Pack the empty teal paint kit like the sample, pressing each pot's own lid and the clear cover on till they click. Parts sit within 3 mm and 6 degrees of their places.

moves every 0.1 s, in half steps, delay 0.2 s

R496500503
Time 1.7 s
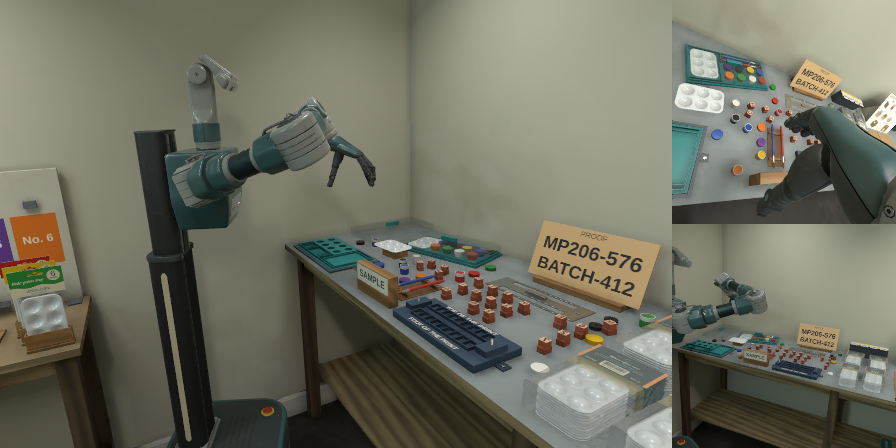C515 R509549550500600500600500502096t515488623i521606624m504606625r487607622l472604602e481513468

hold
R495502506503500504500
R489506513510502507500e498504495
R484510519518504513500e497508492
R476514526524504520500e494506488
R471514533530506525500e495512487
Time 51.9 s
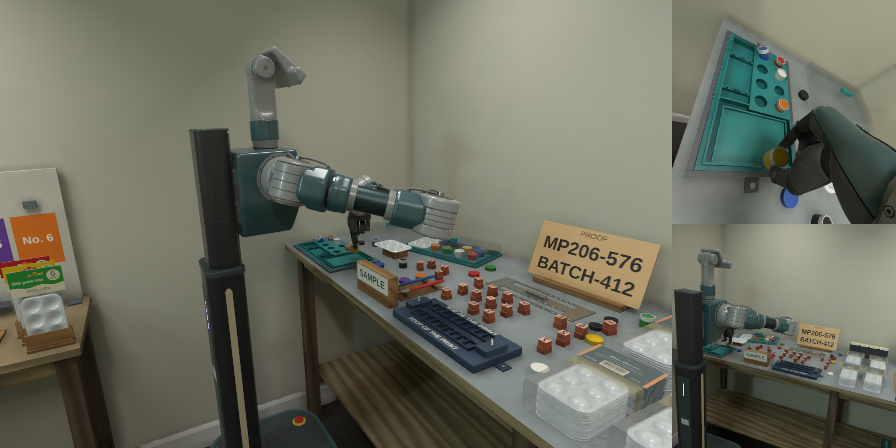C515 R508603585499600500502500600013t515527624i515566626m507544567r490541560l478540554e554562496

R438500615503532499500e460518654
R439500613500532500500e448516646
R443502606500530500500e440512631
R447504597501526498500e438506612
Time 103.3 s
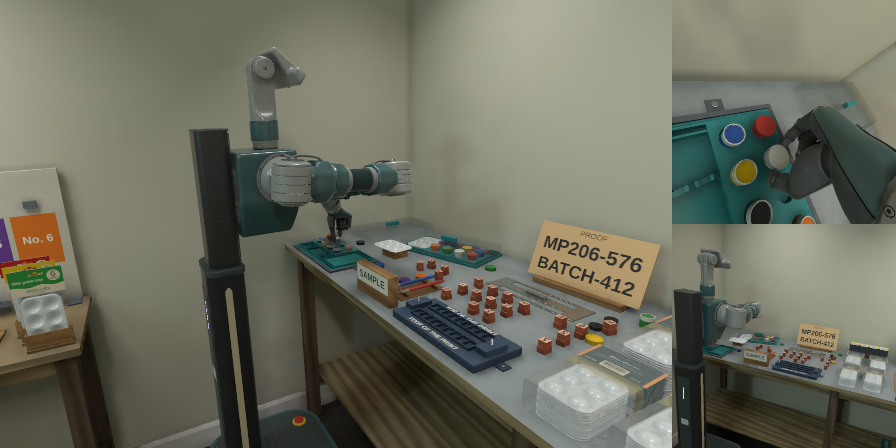C515 R497614632500600500541500591022t515521624i515573626m507544567r490541559l479540554e540547547

R499496497m500500504r500500502l501499503
R503476495e505498494
R509456486500502500500r500500502e515510478
R528454456500508500500r499500502l500500501e531526448
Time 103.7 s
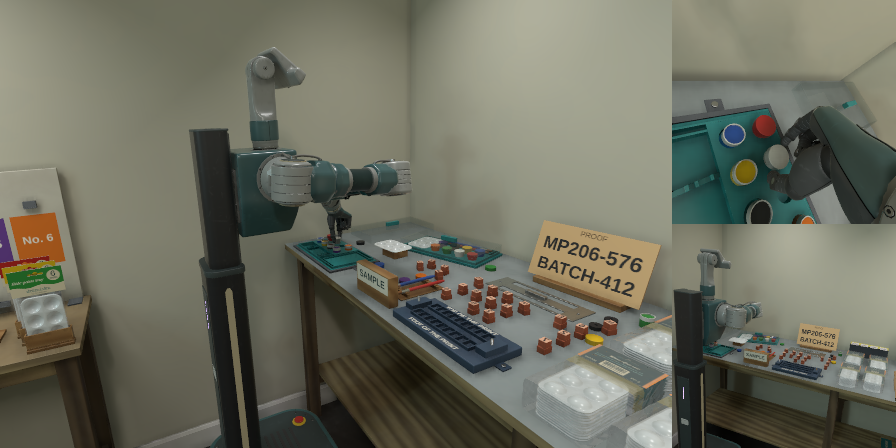C515 R497613632500600500541500591023t515520624i515574626m507543573r490541562l479538557e541546547

R551466422500514500500l500500501e544524421
R568482400500518500500r500500502e552506401
R572490395500518500500r500499501e546498395
R572498392498518499500r500499501
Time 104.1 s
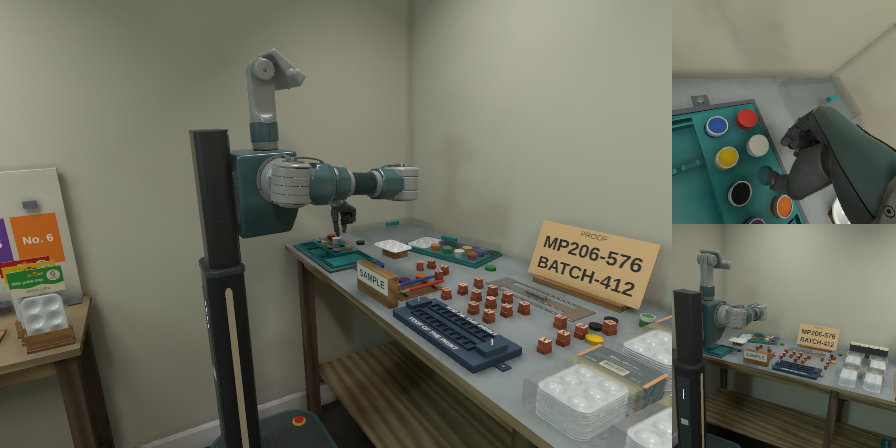C515 R505605621500600500547500589024t515520624i515574626m507544574r490541565l479539559e549550533

R571498394498518499500
R571500394500518500500
R572500395500518500500
R572500395498520499500
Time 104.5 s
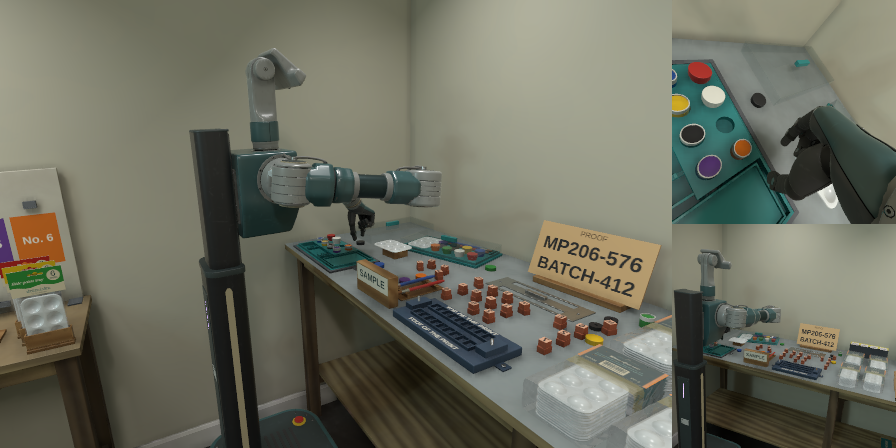C515 R520604600500600500558500582024t515520624i515574626m507544574r490540566l479539559e556548509

R572500395498520499500
R572500397498518499500
R570500396500518500500
R571502394500518500500
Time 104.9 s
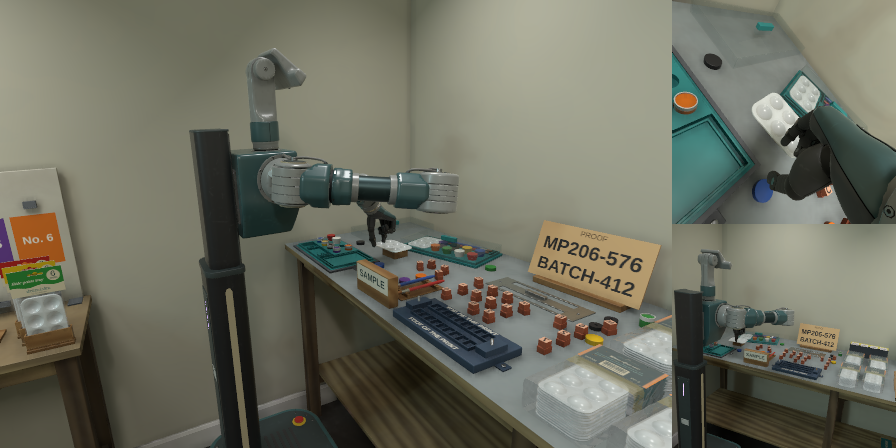C515 R536605578500600500568500573024t515520624i515574626m507544574r490540566l479539559e556547482

R570506396500518500500
R569512402498518499500
R561516414498516499500
R544524437498510499500
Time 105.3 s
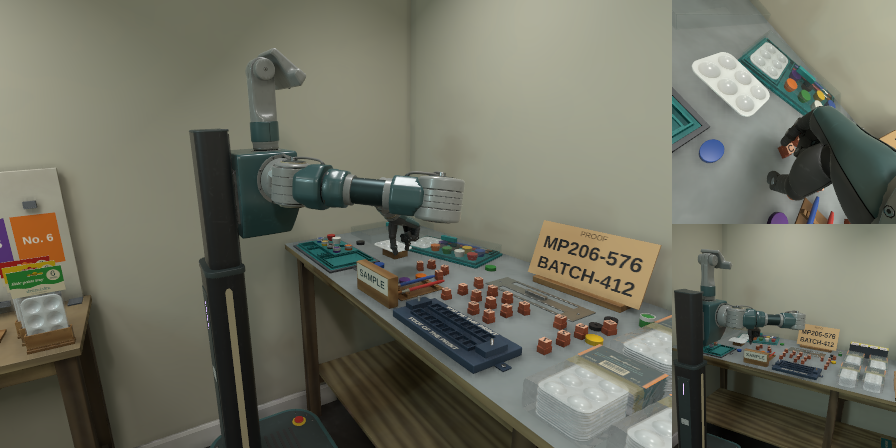C515 R551605557500600501577500564024t515520624i515574626m507544574r490540566l479539559e548545457

R525526461500506500500
R510518483500502500500
hold
R497500501
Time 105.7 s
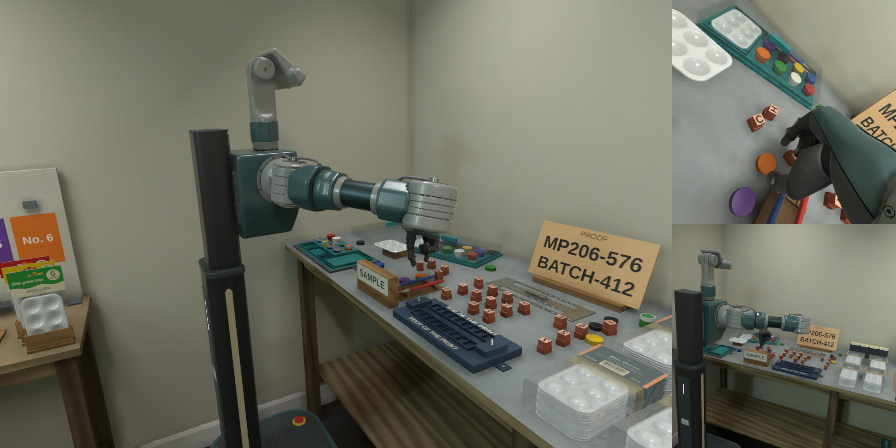C515 R560610545500600500581500558024t515520624i515574626m507544574r490540566l479539559e542546448

hold
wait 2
R498498504
hold
hold
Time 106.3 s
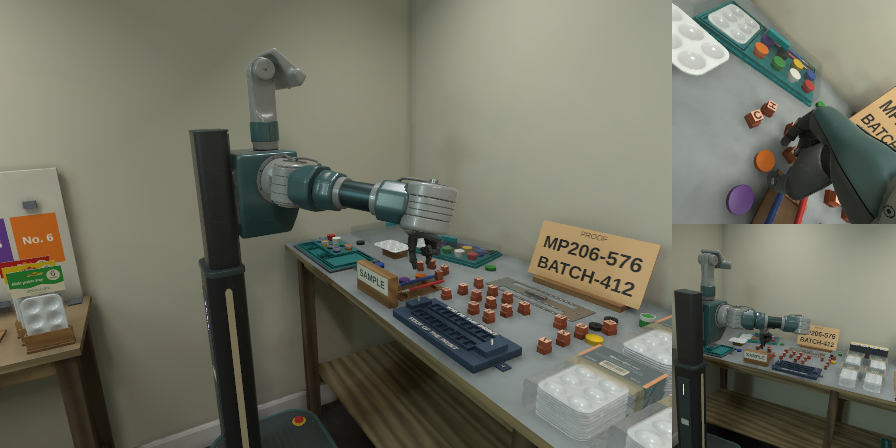C515 R560611545500600500581500559024t515520624i515574626m507544574r490540566l479539559e542546448

hold
R496524503
R496546505
R494554504
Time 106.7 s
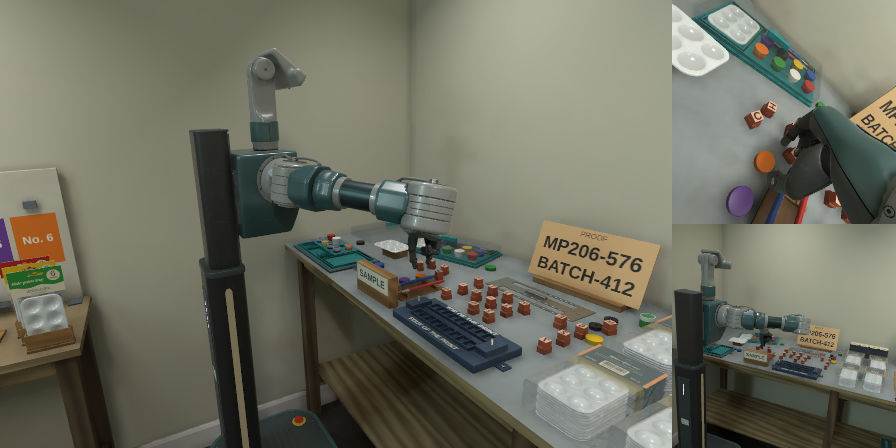C515 R560612545500600500581500559024t515520624i515574626m507544574r490540566l479539559e542547449

R496540503e503512508
R497522501
hold
hold
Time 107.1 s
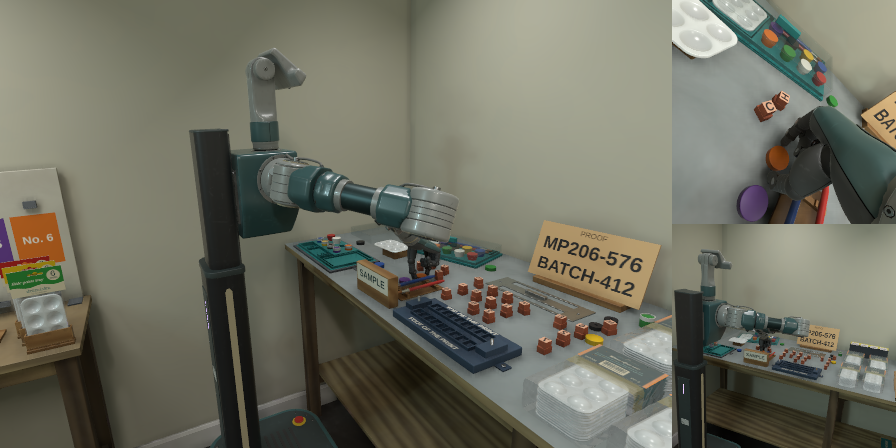C515 R560620545500600500581500559023t515520624i515573626m507543574r490540566l479539559e543550450

Rt500502500i500497500
Rt500504500i500494500
hold
Rt500504500i500493499
Rt500504500
R496502500497500501500t500501500i500498500
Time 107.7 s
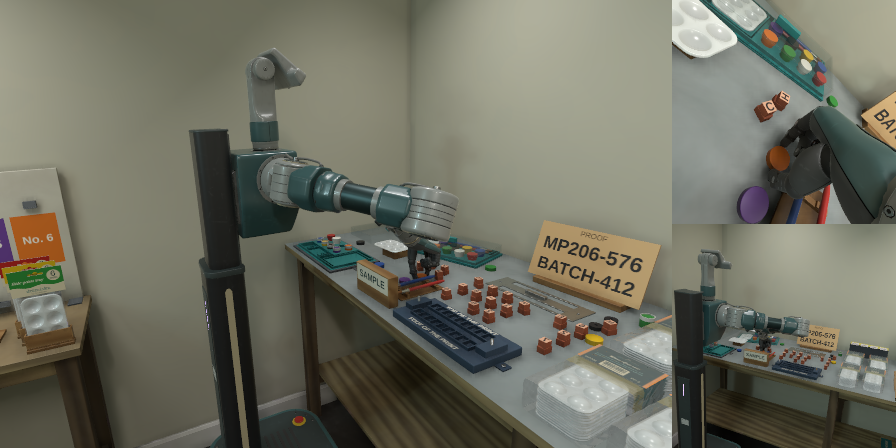C515 R560620546500600500581499559019t515524624i515571626m507543574r490540566l479539559e543550450

Rt500503499i501495499
Rt500504499i501493499m500500497r500500497l500501498
R496498500t500506499l501500497
R493476501m500500497r500500497l501500497
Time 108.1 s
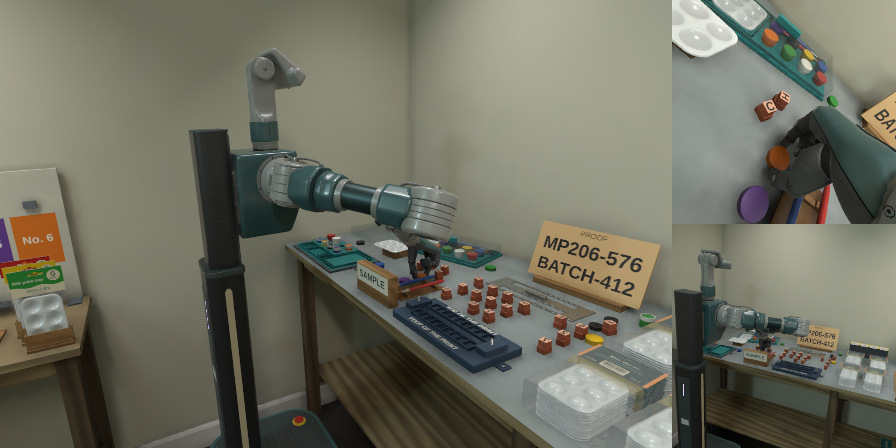C515 R560620546500600500581500558017t515524624i515569625m507543573r490540566l479539559e544550451

R489450508500498500500t501506499m500500497r500500497l500500498
R468434538500488500500m500500497l500501498
R445438569500478500500
R426458593500470500500m500500498r500501498l500501499
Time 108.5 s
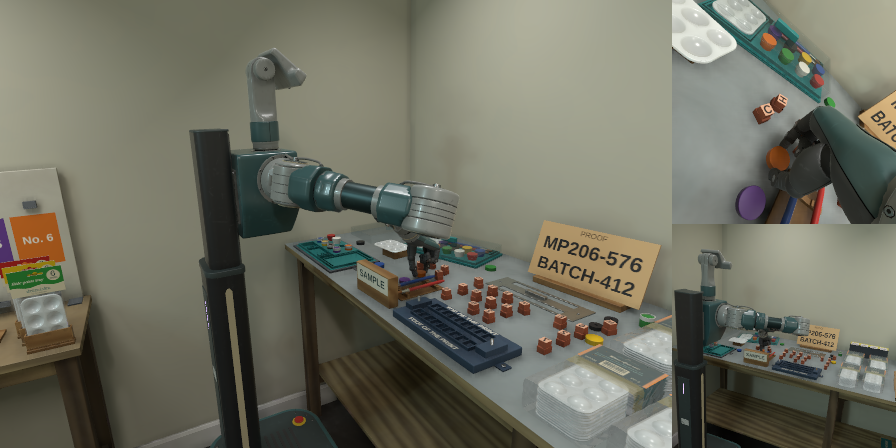C515 R559614547500600500581500559017t515524624i515568626m507544569r490540561l479539555e544547452

R419478603500468500500e546496599
R415494608499468502500
R415498608500468500500
R413500607500466500500
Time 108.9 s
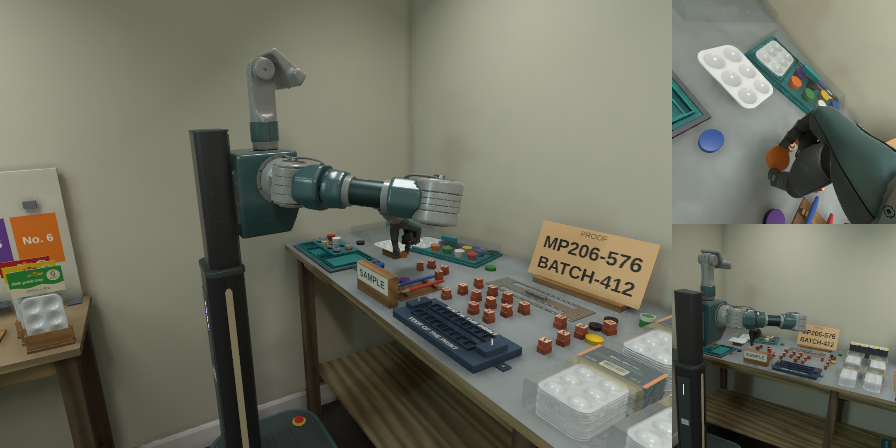C515 R544607565500600499566500575017t515524624i515568626m507544567r490541559l478540554e553546471

R413500607500466500500
R415500608502468501500
R416500606502468501500
R419502603502468501500
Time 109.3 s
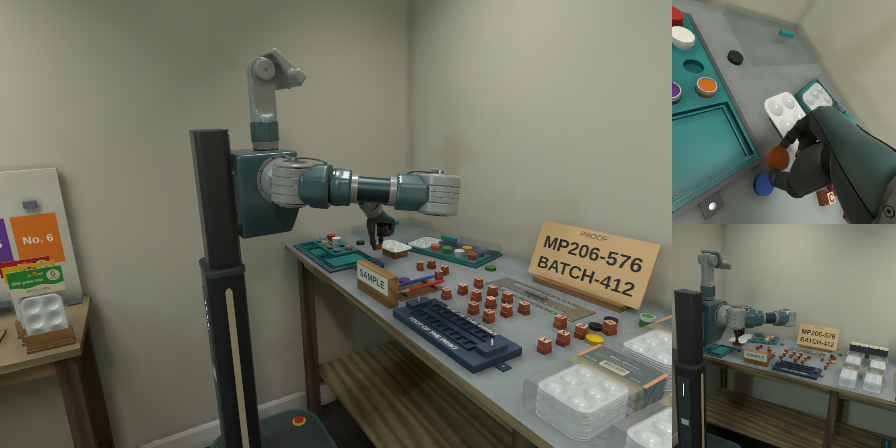C515 R526607587500600499547501588017t515524624i515568626m507544567r490541559l478540554e557548497

R426502595500470500500
R440506573500480500500
R459506549501490498500
R478506523503496499500
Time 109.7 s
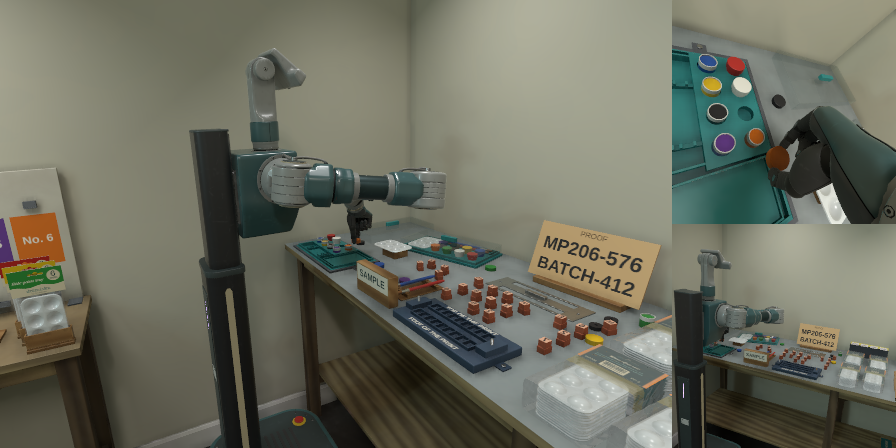C515 R510607607500600499527501596017t515524624i515568626m507544567r490541559l478540554e554549519

R492502507
hold
hold
R497500501
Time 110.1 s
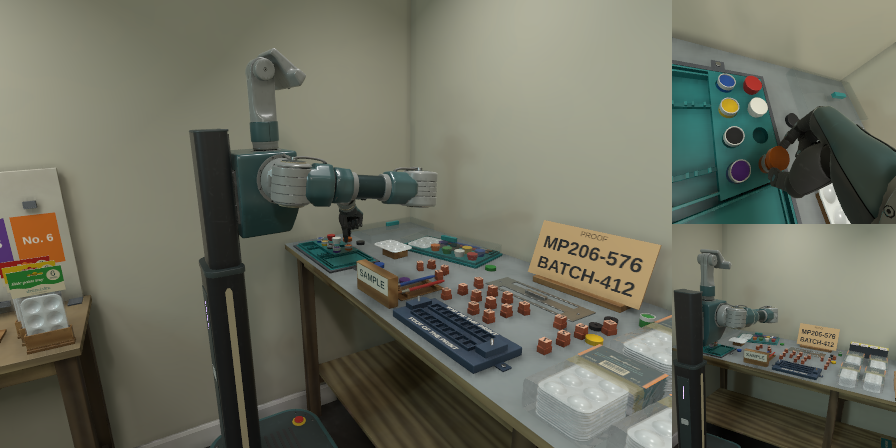C515 R507608612500600500524500597017t515524624i515568626m507544567r490541559l478540554e553550522

hold
R499506502
R502520501
R503528499
R501526498
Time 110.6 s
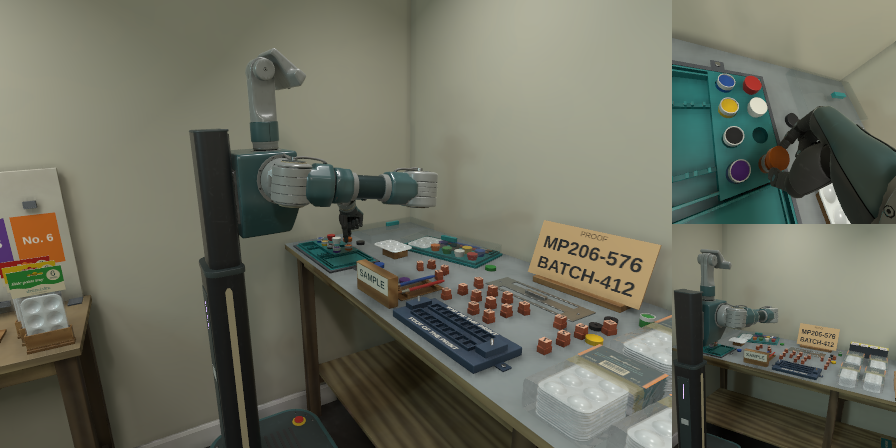C515 R507609612500600500524500597017t515524624i515568626m507544567r490541559l478540554e552551522

R498518499
hold
hold
hold
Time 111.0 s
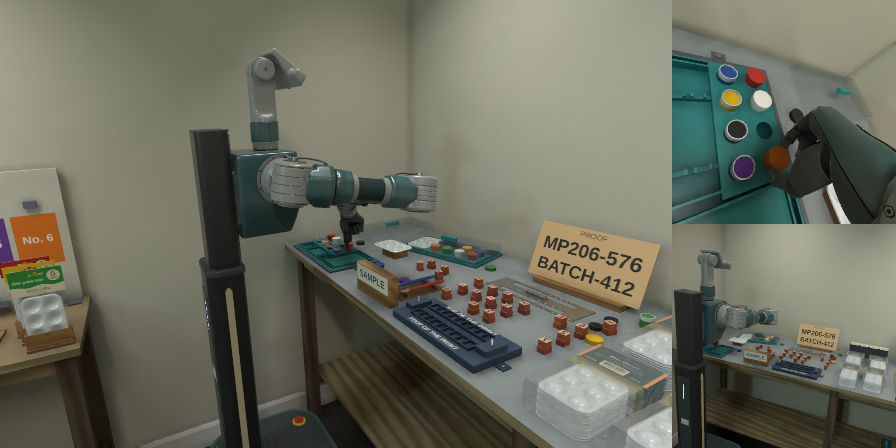C515 R507614611500600500525500597017t515524624i515568626m507544567r490541559l478540554e552554522

Rt500503499i500497499
Rt500501500i500499500
Rt500499500i500501500
Rt500498500i500502500
Rt500498500i500502500
Rt500497500i500503500
Ri500504500m500500503r500500502l500500502
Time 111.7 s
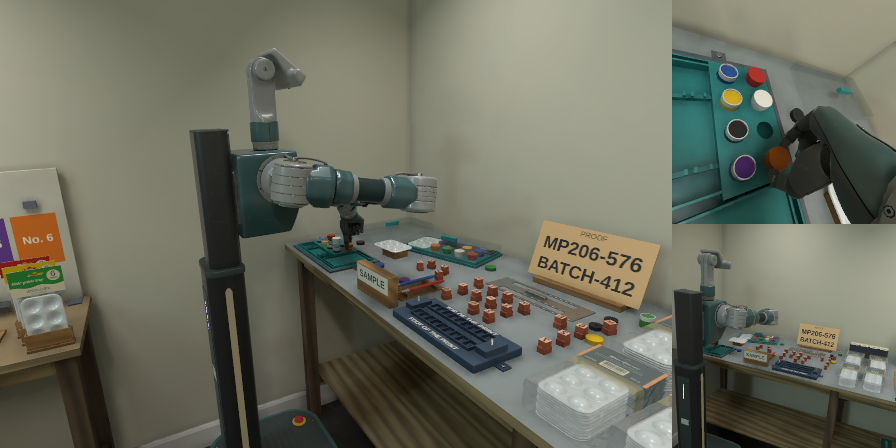C515 R507614611500600500525500597020t515522624i515570626m507544567r490541559l478540554e552554522

Rm500500505l501499503
Ri500501500m499500506l501498503
Rr500500502l501499503
R498490499l500500502
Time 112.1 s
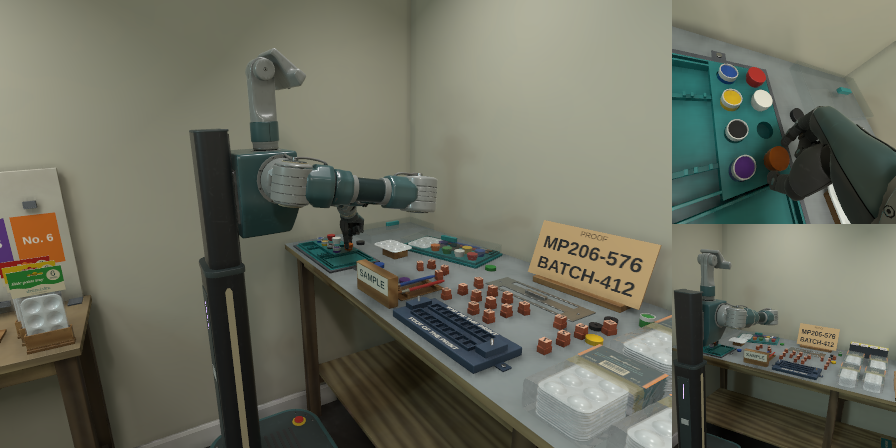C515 R507614611500600500524500597024t515520624i515574626m507543572r490541561l479539557e552554522

R503470495m500500501r500500502
R514462476500502500500m500500501r500500502l500500501
R530470446500508500500r500500502
R545484424500510500500
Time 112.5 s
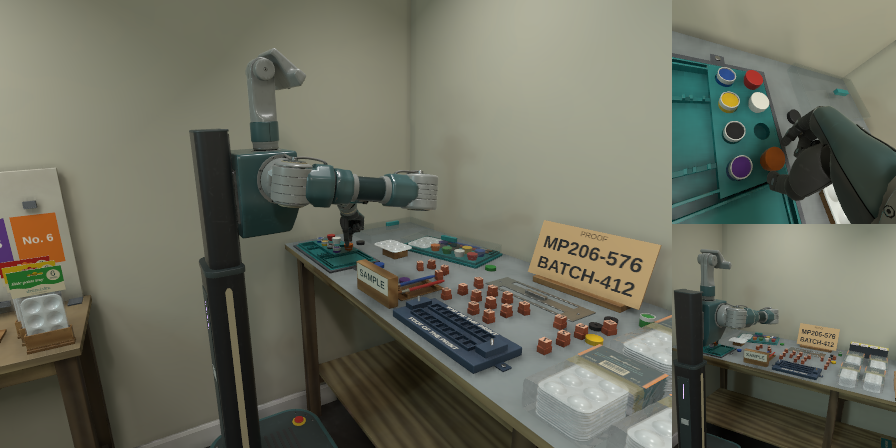C515 R509609610500600500525500597024t515520624i515574626m506543573r490541564l479539559e553551520

R551492416500512500500r500499501
R550498413497512501500r500499501
R550500415497512501500
R549502417498510499500
